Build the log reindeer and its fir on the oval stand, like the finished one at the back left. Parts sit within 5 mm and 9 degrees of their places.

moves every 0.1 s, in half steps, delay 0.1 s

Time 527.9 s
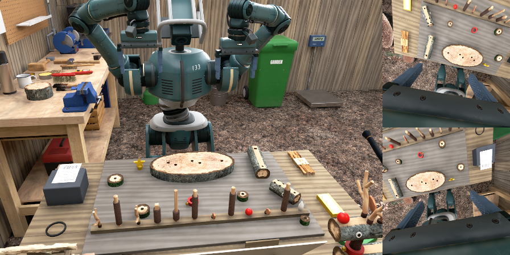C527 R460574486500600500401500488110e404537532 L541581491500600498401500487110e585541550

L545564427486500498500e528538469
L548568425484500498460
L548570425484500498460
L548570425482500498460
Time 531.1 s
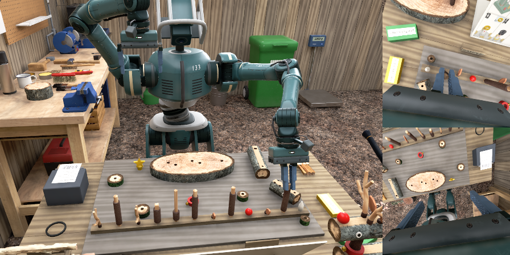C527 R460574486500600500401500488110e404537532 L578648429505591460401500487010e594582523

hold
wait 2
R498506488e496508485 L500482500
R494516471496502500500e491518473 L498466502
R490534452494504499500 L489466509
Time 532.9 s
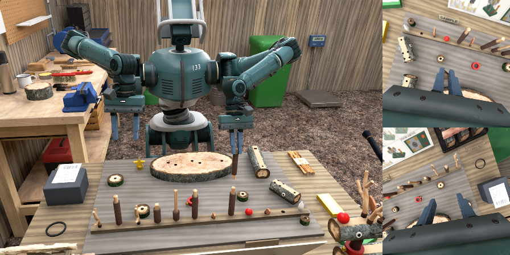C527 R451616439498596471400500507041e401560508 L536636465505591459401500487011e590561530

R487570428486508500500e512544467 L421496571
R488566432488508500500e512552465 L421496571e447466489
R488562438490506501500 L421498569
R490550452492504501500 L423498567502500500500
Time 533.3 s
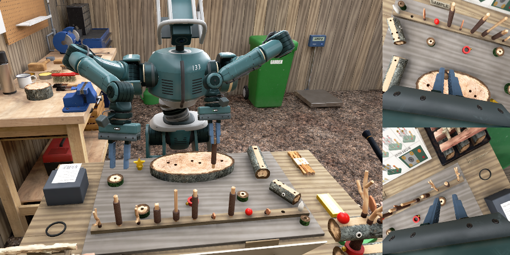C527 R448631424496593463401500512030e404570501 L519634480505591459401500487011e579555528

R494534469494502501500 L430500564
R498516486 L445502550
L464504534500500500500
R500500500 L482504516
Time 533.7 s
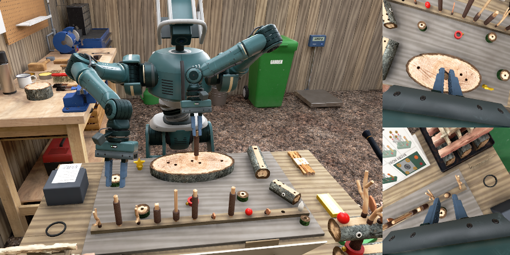C527 R447637418495591460401500514030e406573499 L505635492506591460401500487011e568551525

hold
hold
L500500500
R500502500 L500502500
R500514496 L498508502
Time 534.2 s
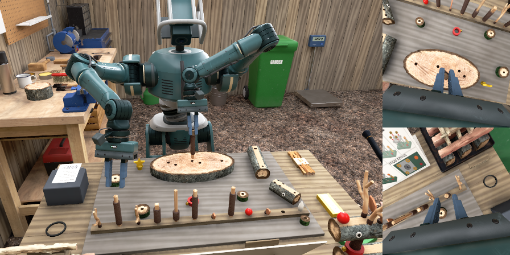C527 R447637418495591460401500513030e406573499 L504635493506591460401500487011e568551525

R499528490500502502500 L496516503
R498538484 L496518501
R498540482500500500500 L500516500
R498534486 L500516500
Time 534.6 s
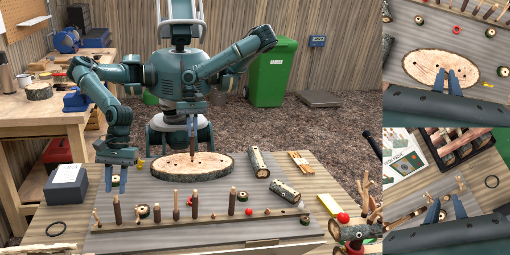C527 R447644416493591460401499514030e408577497 L503638494506591460401500487011e566553523

R499522490500500500470 L500520502e489502495
R500510496 L500526502
L500528500
L500518500
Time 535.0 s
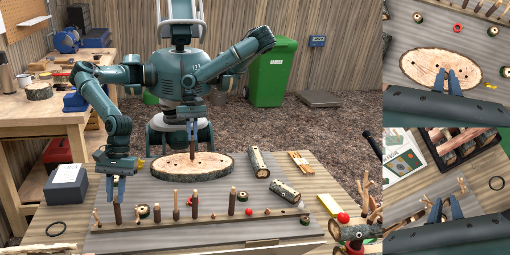C527 R447648414494591460401499514012e409579496 L503643494506591460401500487011e564554522

L500506500
hold
hold
L500502500502500500510
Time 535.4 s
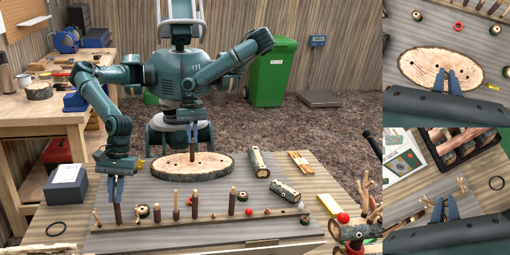C527 R447648414494591460401499514011e409579496 L503644494506591460401501487011e564554521

L500502500502500500508
L500502500500500500500
hold
R500492498 L500492504
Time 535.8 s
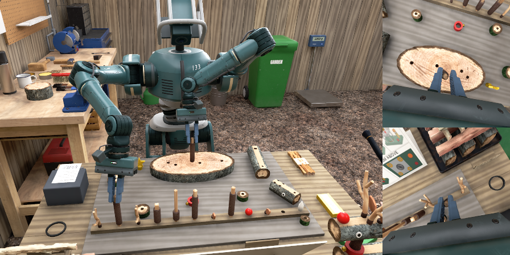C527 R447648414494591460401499514011e409579496 L503644494506591460401501487019e564554521

R500476498 L499476512
R503466506 L500464514
R508470519 L501464510
R515478538 L505470491500498500500
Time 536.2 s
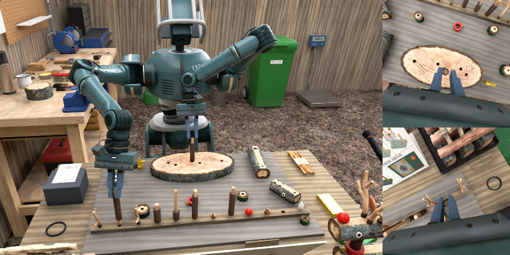C527 R447642415494591460401499514011e408576497 L503638496506591460401501487019e566551524

R525482562 L517476464500496500500
R532482581 L528482441500494500500
R537484591e471478523 L536484422500492500500e524512501
R539486594 L539486410500492500511e521516497
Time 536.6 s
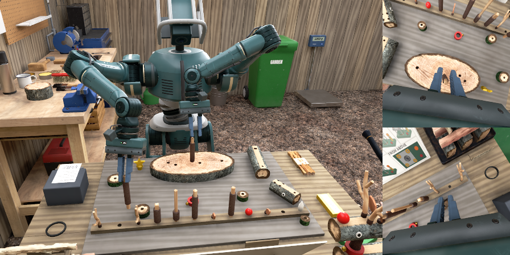C527 R454638432494591459401499514011e402570502 L509634485507592460401501483019e571553525

R539490594 L538490406500490500500e515520492
R541490594 L540492408500488500500e510522487
R540492596 L542494406498488500500e504522484
R540492596 L542496406498488500500
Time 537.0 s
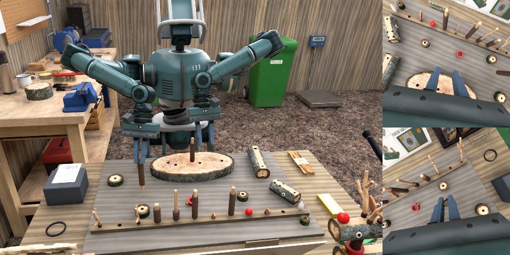C527 R461636449494591459401499514011e401566505 L516632467510592462403501476030e573556523

R540494598500502498500 L540498406498490500500
R540494596 L540500406500490500500
R540494596 L540504406500490500500
R541496594502500500500e534470504 L538508408498490500500
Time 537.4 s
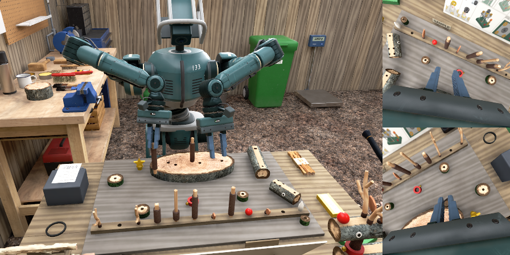C527 R471634473494591459401500515011e404559508 L526632444513592463405501467030e571565517

R537500589e540470505 L535514414498490500500
R531502576 L529518429
R521506555 L518522452498496500500
R514504532 L507516473
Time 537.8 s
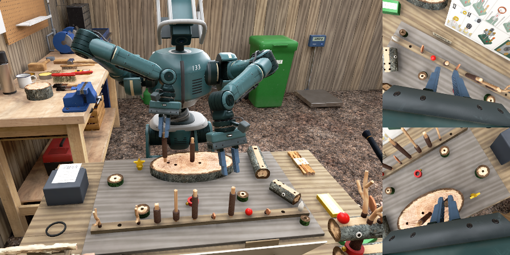C527 R477635489494591459401500515011e412554508 L533636429515592463407501462030e566573511

R506502513 L501508490
hold
hold
hold
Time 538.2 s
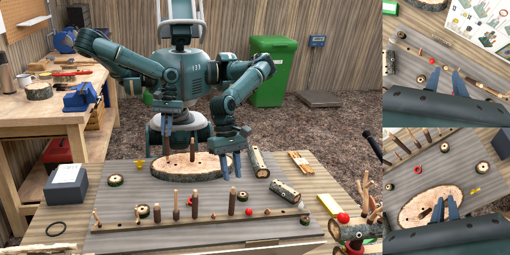C527 R478635491494591460401500515011e413554508 L533637428516592463407501462030e565574511

R501508504 L503514494
R505516509498500500500 L503528488498500502500
R503518506 L506540485
R502514502 L508540483
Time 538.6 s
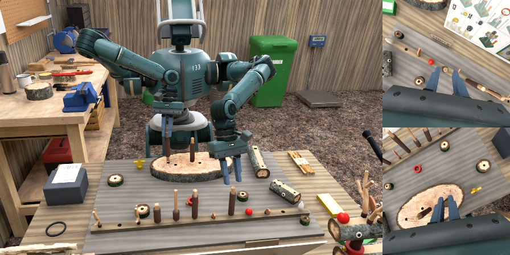C527 R478637492494591459401500515011e415554507 L534642426515591462407500462030e565577510

R500512502 L504534486
R500514500 L503522490500500500470
R500516500 L502512496
R500520500
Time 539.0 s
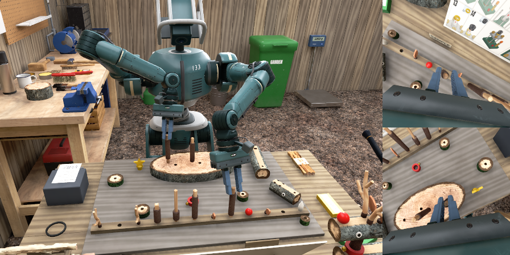C527 R478641492494591459401500515011e416556506 L535647424515591462407500462016e564581508

R500524500 L500500500
R500524500
R500514500
hold
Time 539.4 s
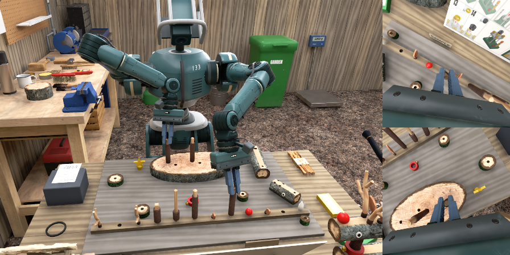C527 R478644492494591459401500515011e417557504 L535647424515591462407500462011e564581508

hold
R500504500502500500510
R500504500502500500508
hold
hold
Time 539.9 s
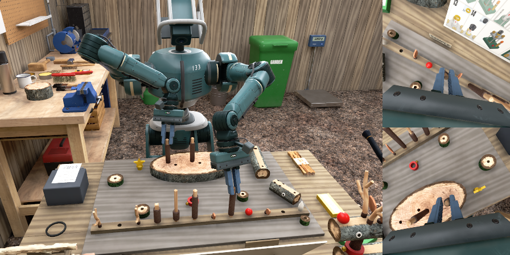C527 R478645492494591459401500515019e417557504 L535647424515591462407500462011e564581508

R500500502
R501484508
R502464514e494476519
R501458510e489474521
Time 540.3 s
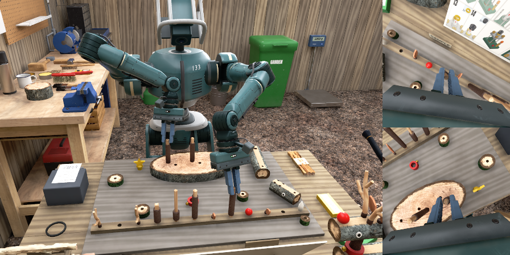C527 R479641494494591460401500515019e417555506 L535648424515591462407500462011e564581508

R500464496500496500500
R501472462500492500500
R502474432502486500511
R503476410502482500500
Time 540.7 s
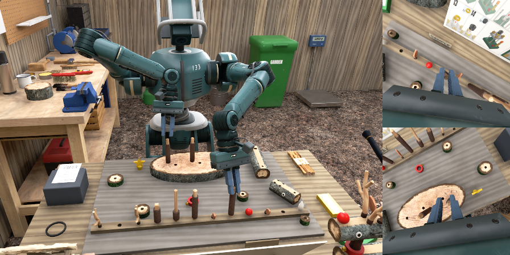C527 R479634487496591460400500509023e412555507 L535647424515591462407500462011e564581508

R503476396502476498500e473524493 L500498500
R501480391504474500500e481526490 L500484500
R501482391504472500500e490528485 L500470502
R501484391502472500500e498532482 L497468510
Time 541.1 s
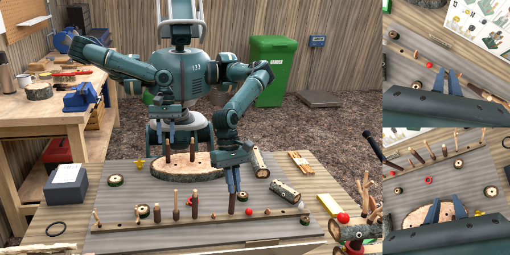C527 R480630464504593463400500491030e408561505 L535644424515591462407500462011e564579509

R503486392502472500500e509532479 L491474525
R503490396502474500500e519532474 L484478550e518458518
R504492402502478500500 L477480572
R503496424500484500500 L471482587
